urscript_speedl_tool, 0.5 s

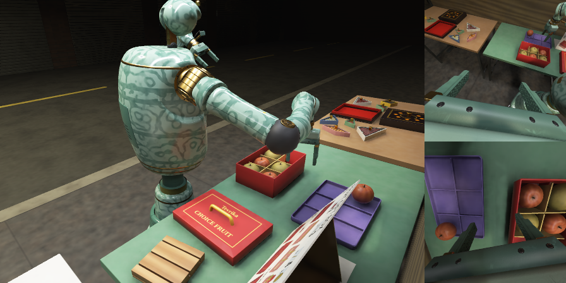R 327 485 895, 3 100 -8, -88 6 46, 85. L -9 219 1539, 71 63 -32, -50 13 -85, 110. Base. Camera 637, -1 41 91, 100 1 0

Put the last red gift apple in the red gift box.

speedl(in_tool([-0.029, -0.137, 0.016, 0.00, -0.12, 0.69]), a=5) # right
rq_move(59) # right
speedl(in_tool([0.000, 0.000, 0.000, 0.00, 0.00, 0.00]), a=5) # left
rq_move(0) # left
set_base([0.000, 0.000, 0.000])
